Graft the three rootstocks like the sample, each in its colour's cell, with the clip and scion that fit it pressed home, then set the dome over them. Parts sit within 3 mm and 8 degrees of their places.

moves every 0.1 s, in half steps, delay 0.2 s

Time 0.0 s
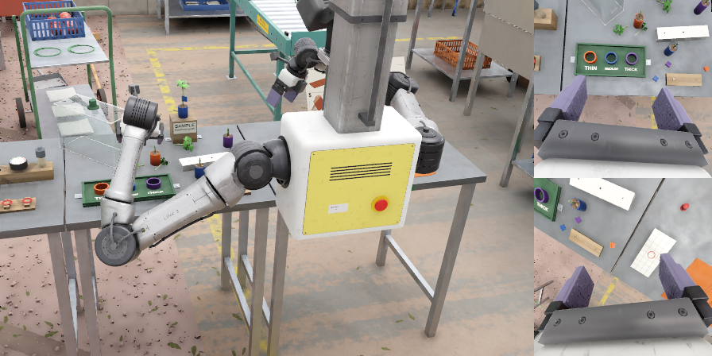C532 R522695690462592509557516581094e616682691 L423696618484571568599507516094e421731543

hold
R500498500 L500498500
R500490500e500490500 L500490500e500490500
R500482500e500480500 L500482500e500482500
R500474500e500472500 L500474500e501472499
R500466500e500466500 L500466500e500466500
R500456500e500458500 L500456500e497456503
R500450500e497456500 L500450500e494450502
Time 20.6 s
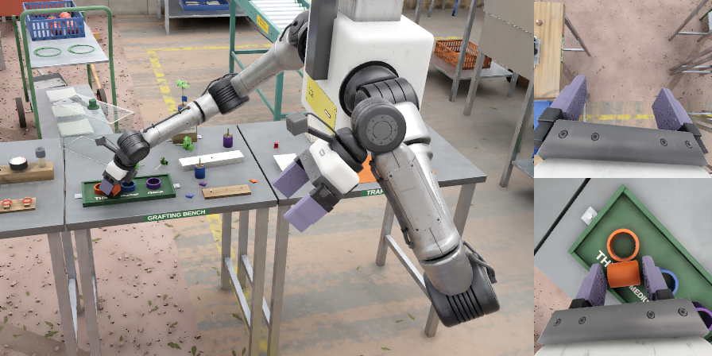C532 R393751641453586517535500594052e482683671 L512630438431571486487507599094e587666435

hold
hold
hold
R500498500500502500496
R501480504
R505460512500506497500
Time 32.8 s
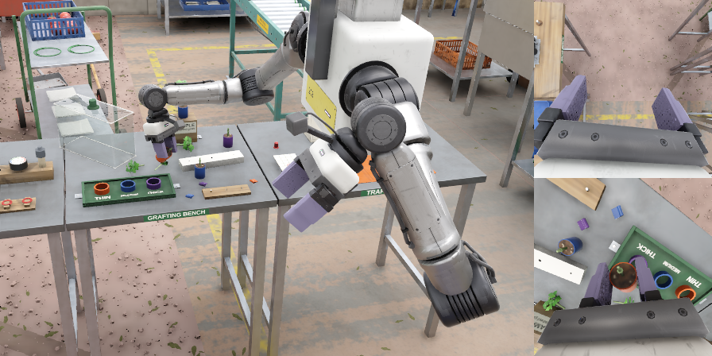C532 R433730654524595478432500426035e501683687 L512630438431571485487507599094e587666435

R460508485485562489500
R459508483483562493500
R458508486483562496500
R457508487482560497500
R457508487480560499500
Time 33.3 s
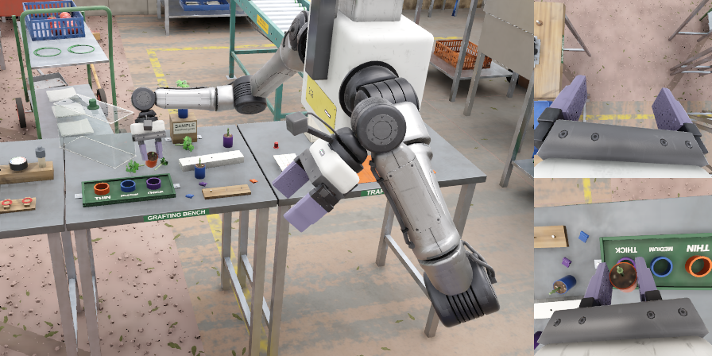C532 R423732651513588455404500472035e498689679 L512630438431571485487507599094e587666435

R457508487482562500500
R455508489481562503500
R453508489484562506500
R454508490485562508500
R454508490484562509500
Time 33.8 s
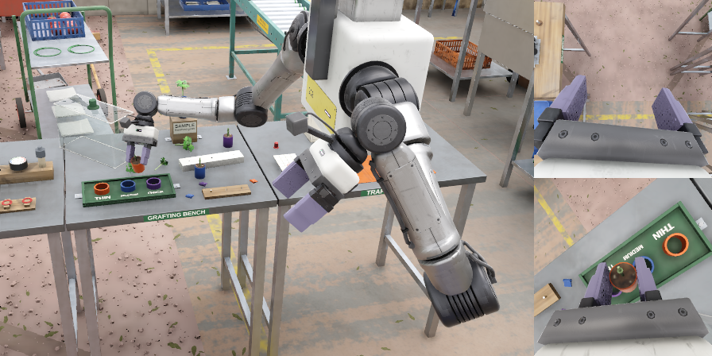C532 R411734647482578441405500530035e501696671 L512630438431571486487507599094e587666435

R454506493484562512500
R452506494486562515500
R454506496490562516500e517534429
R454506496492562518500e512532414
R455506494492562518500
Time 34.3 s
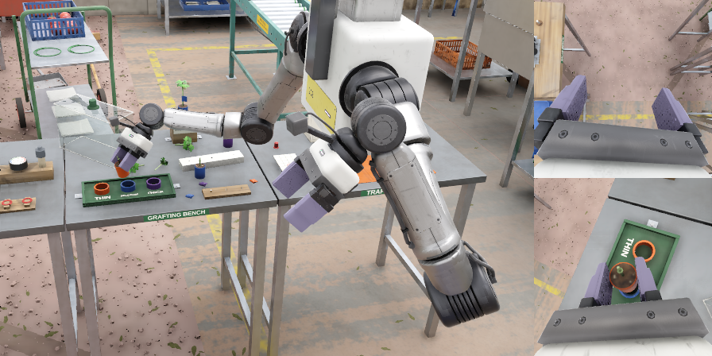C532 R398736646442566453438501578035e506705656 L512631438431571486487507599094e587666435

R456508499495562518500
R459512502497558518500
R467518499499546514500
R479524497501530510500
R490518498502514506500e486494454
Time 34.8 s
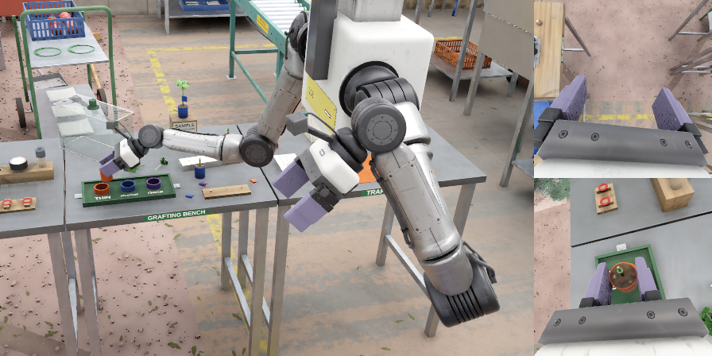C532 R386739645415552490489501599035e504709631 L512630438431571485486507599094e587666435

R497510500
hold
R500502503501502499500
hold
hold
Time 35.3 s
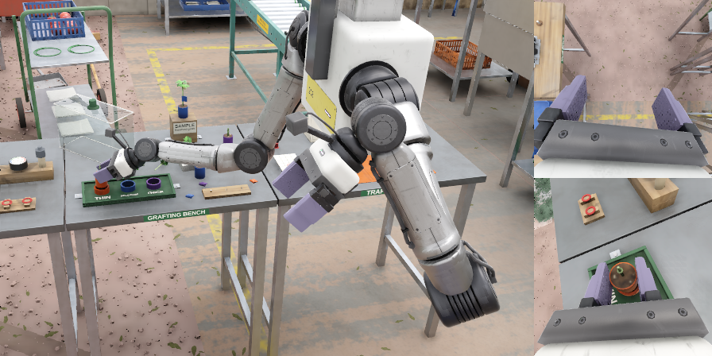C532 R384743645413550499499500600035e503708625 L512630438431571486487507599094e587666435

hold
hold
R500502500
R501504499
R501506499
R500506500
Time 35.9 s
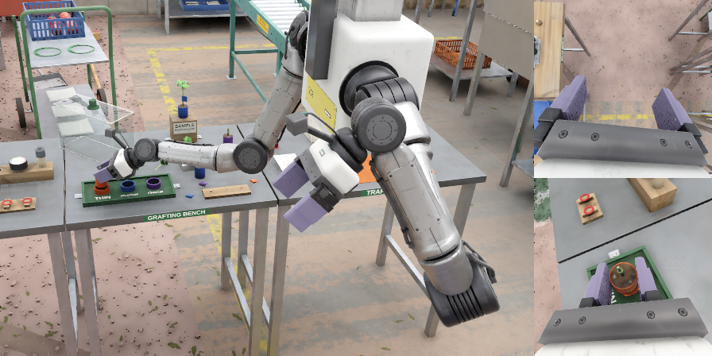C532 R384743645413550499499500600035e503708625 L512630438431571486487507599094e587666435

R500506500
R500506500
R500508500
R500512500
R501512499
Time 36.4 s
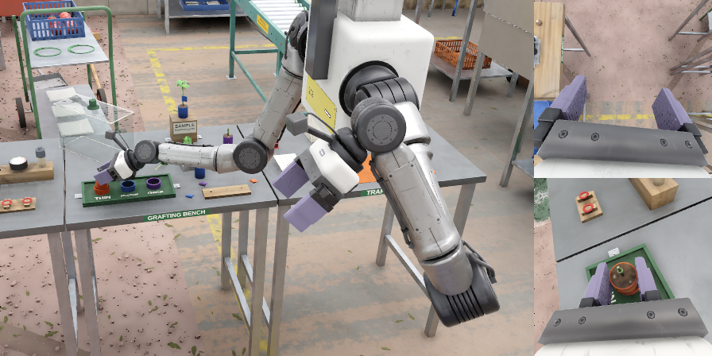C532 R384745645413550499499500600035e502708625 L512630438431571486487507599094e587666435

R503512500
R503512500
R503512500
R503510500
hold
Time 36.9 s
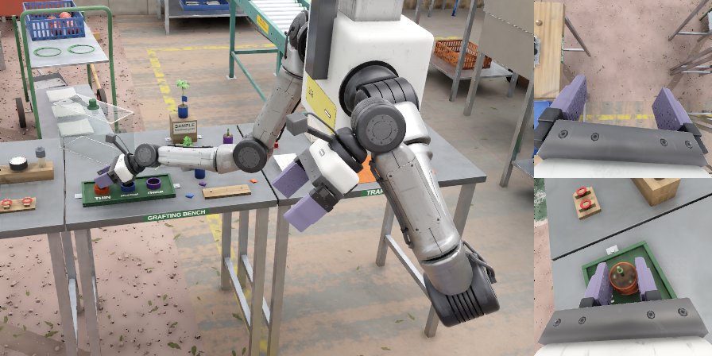C532 R384749645413550500499500600035e502708626 L512630438431571486487507599094e587666435

hold
R500500500500500500500
hold
hold
hold
R500500500500500500512
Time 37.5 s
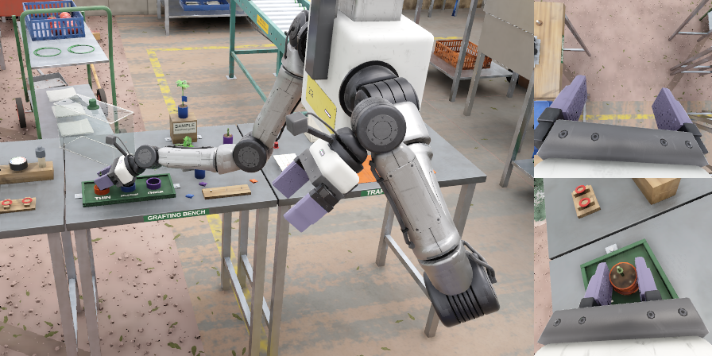C532 R384749645413550500499500600035e502708627 L512630438431571486487507599094e587666435

hold
hold
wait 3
R503498500
R510482499
R521466500499498499500
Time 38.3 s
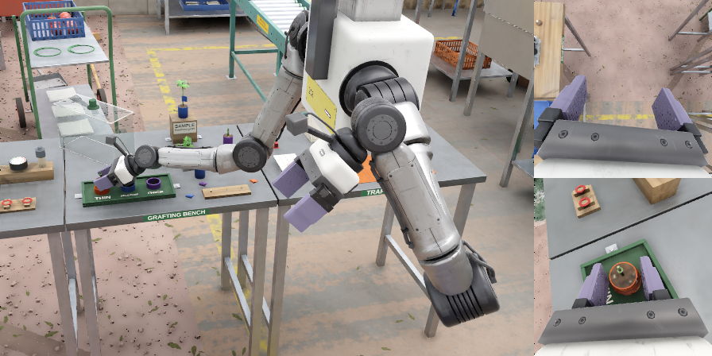C532 R384749645413550500499500600047e502708627 L512630438431571486487507599094e587666435

R531464502499494496500
R542470505501488492500
R559484506503474482500
R579496508505460472500e551512575
R590504511509452468500e552506592
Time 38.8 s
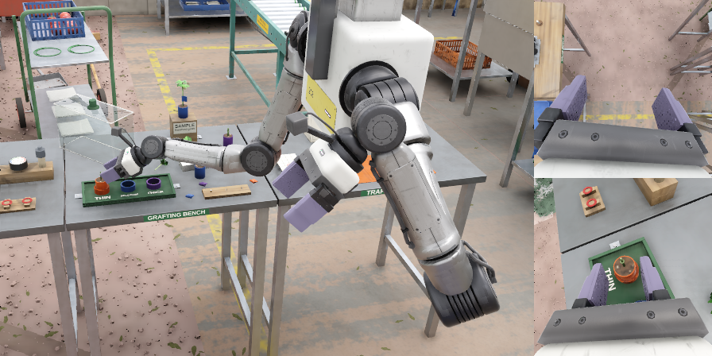C532 R393741646416554493492500600047e511711628 L512630438431571486487507599094e587666435

R595510514511448467500
R595510514513448467500
R595510514516446467500
R597510516520446469500
R597508519523448472500
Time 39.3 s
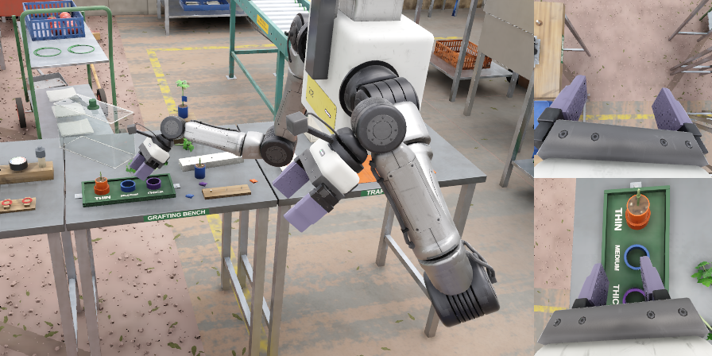C532 R418743649446578468449499586047e524710651 L512630438431571486487507599094e587666435

R598508520527448473500
R598508520530448476500e539472575
R598508523530448479500
R595508526532448482500
R593506524533446486500
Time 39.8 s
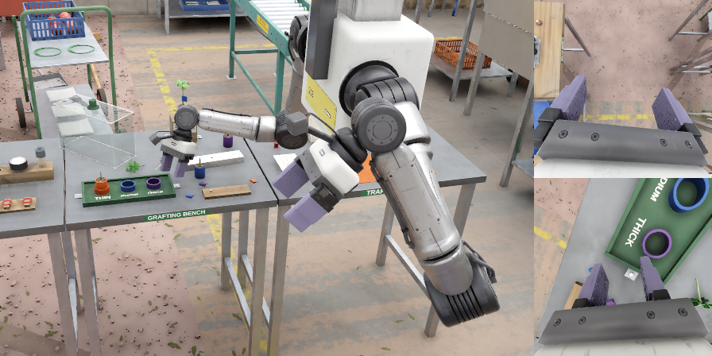C532 R447745654486596475412499547047e535704671 L512631438431571486487507599094e587666435

R592506525533448489500
R592506525536450492500
R589504525537448497500
R588504524535448501500e553444557
R586504525535450504500e553440554
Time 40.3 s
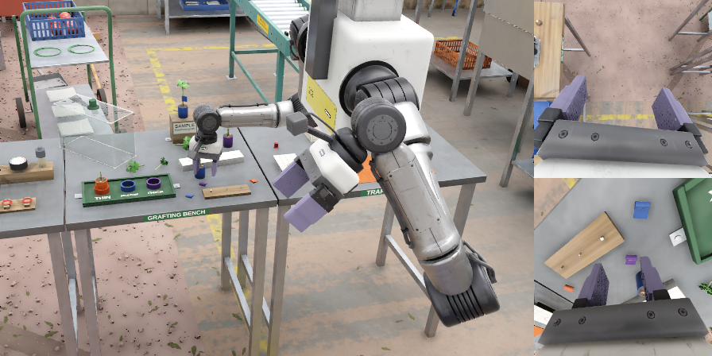C532 R470746660500600502400499504047e549693686 L512630438431571486487507599094e587666435

R583502525534450508500
R584502522533450511500
R584502522533450513500
R578502522530452516500e558434529
R563500517523460517500e545444521
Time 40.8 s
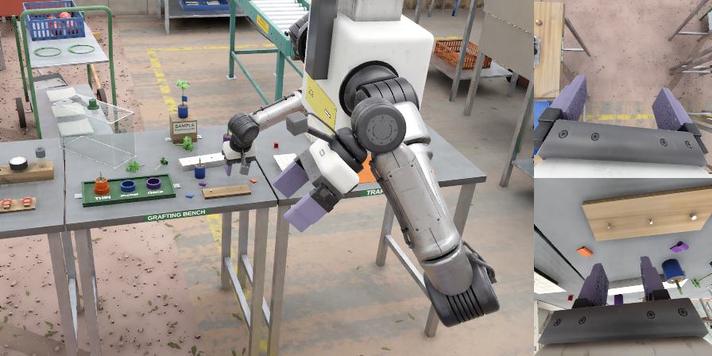C532 R494747666484593532410500456047e566676698 L512630438431571486487507599094e587666435

R543500510516472512500e533462511
R522500504508486506500
R506500500503496503500
hold
R499500501500500500500
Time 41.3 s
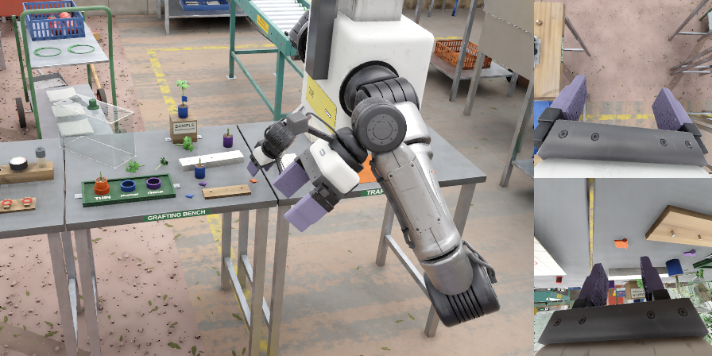C532 R507747669465585539426500433047e574667701 L512630438431571486487507599094e587666435

hold
R499502501500500500486
R494514505
R491528511500502500500
R488534513
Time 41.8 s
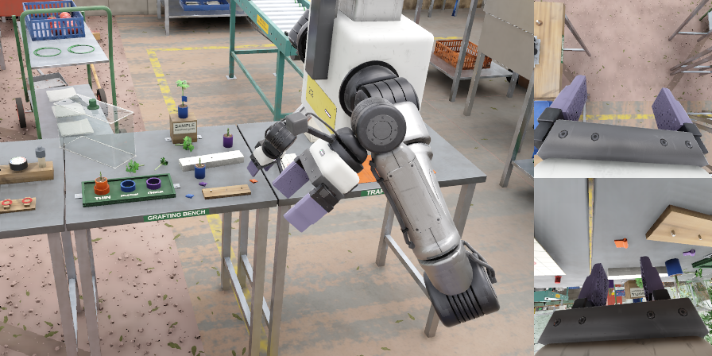C532 R506748670464585539426500433047e573667701 L512630438431571486487507599094e587666435

R488534513500502500500
R489530512500502500500
R492524509e489510499
R495516507
R497508505500502500500
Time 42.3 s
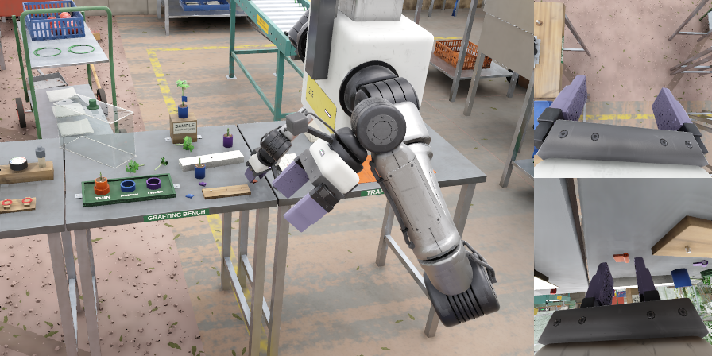C532 R503756673465585540425500434033e571672699 L512630438431571485487507599094e587666435

R499504501
hold
hold
R500500500500500500480
hold
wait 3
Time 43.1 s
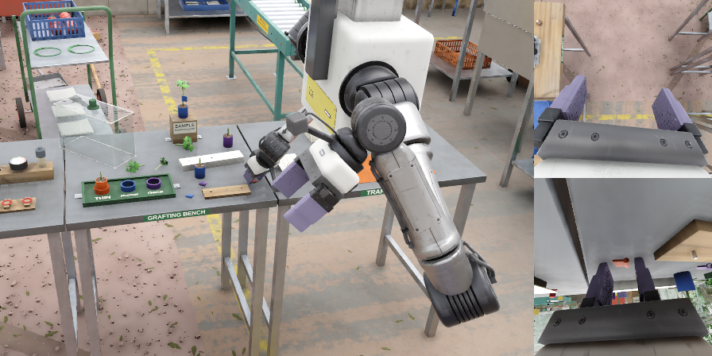C532 R503758674465585540424500435031e571672699 L512630438431571486487507599094e587666435

hold
R497490500499498499500
R493472498497494497500
R478464493495480494500
R457470485489462488500
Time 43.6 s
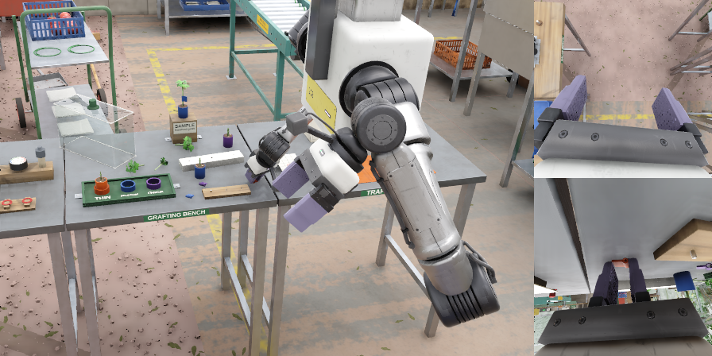C532 R502756674466585539425500434019e570670700 L512630438431571486487507599094e587666435

R440480478485450484500e399452558
R435486475484444479500e378448555
R435490475487440474500
R438492475490440474500
R436490476493440474500
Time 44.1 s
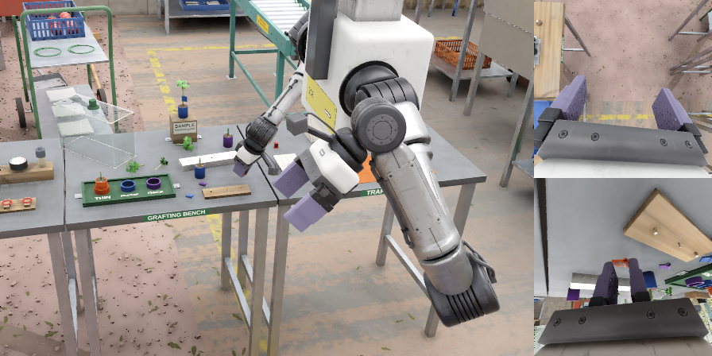C532 R489750669467593515458500409019e543658714 L512631438431571486487507599094e587666435

R438488478496440471500
R437488481499442472500
R439490479503442473500
R442490479506440473500
R439488479507440475500
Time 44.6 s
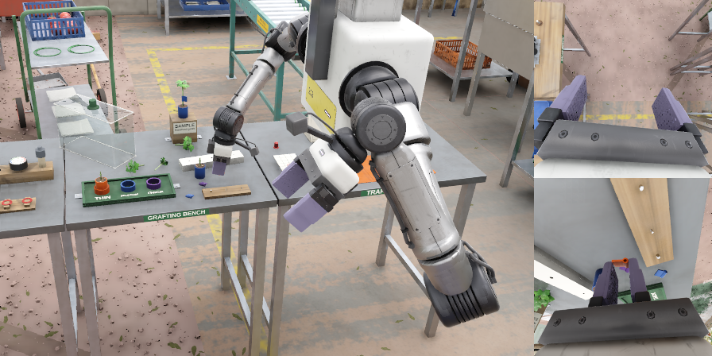C532 R471747663489599499513501401019e520656713 L512630438431571485487507599094e587666435

R436488482510440475500
R437488483514438477500
R436488485517438480500
R434488486519440483500
R434486486521442484500
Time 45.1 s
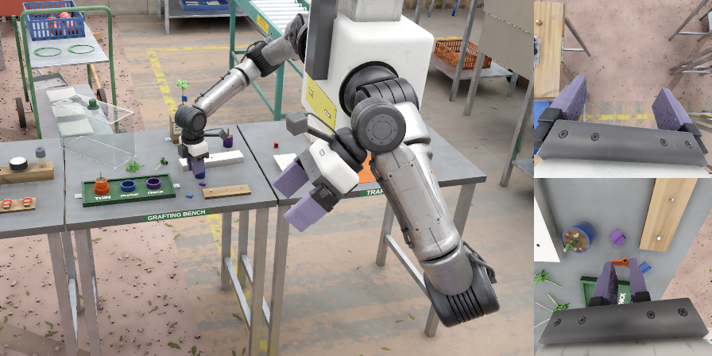C532 R455744658511599509565500424019e505668702 L512630438431571485487507599094e587666435

R434486486523440487500
R431488486525440489500
R430488487527440492500
R430486487527440495500
R429488486526440499500
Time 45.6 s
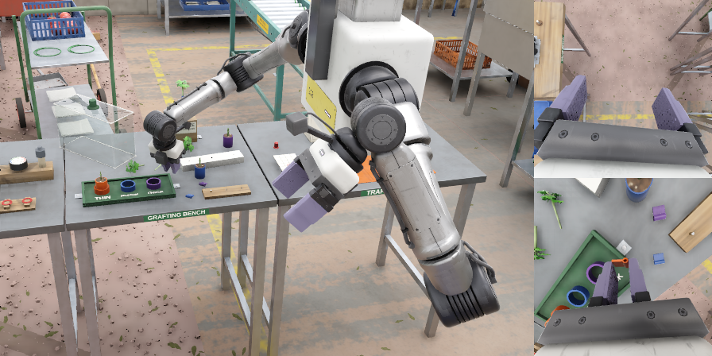C532 R436740654511592537596500472019e487674688 L512630438431571485486507599094e587666435

R429488486525442502500
R427488484527440506500
R426488483526440509500
R425490481525440510500
R423492480523440511500
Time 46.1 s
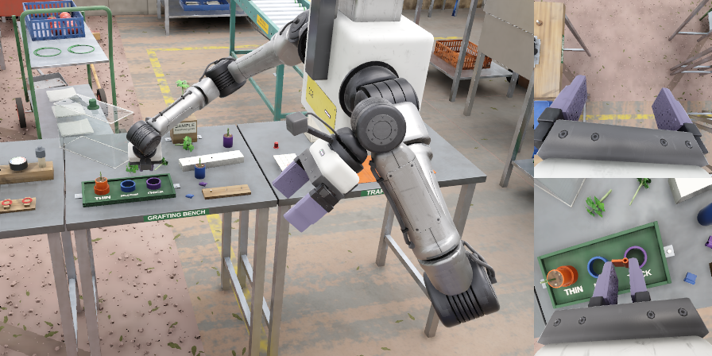C532 R416737651483579559596500528019e476672678 L512630438431571485487507599094e587666435

R425492481522440515500
R428496479519442518500
R432502477516446518500
R443510481512454516500
R458518489506466513500
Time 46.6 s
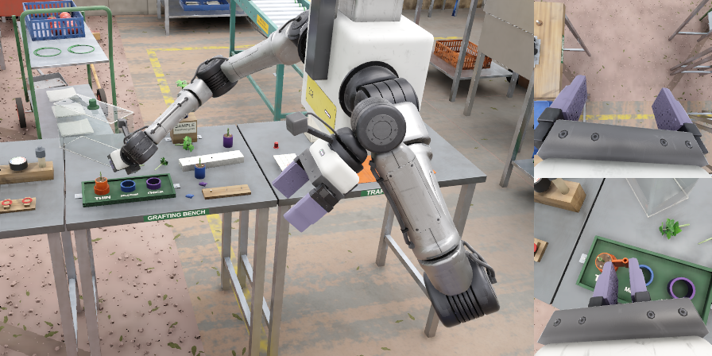C532 R395735645441561553567500574019e472670674 L512631438431571486487507599094e587666435

R476520494502480506500
R490514498500492503500
R499508499
R501506501
R501504501
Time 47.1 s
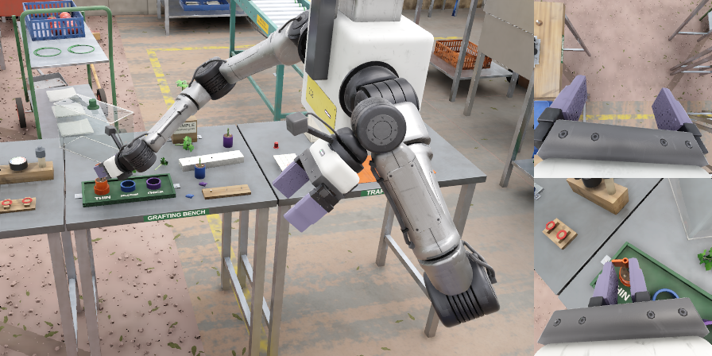C532 R387738643426553541549500587019e472672672 L512630438431571486487507599094e587666435

hold
hold
hold
R500502500499500501500
R497504500497500503500
hold
